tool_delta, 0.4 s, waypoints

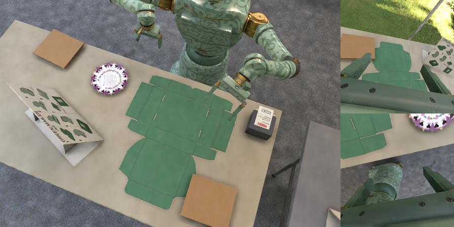R -93 1183 927, 0 100 0, -93 0 36, 110. L 204 1007 474, -60 53 -59, -78 -21 59, 110. Base. Camera 2140, 1 91 41, 100 -1 0

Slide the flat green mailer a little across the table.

R541459538500511500471 L417506522509486497471 B500500500
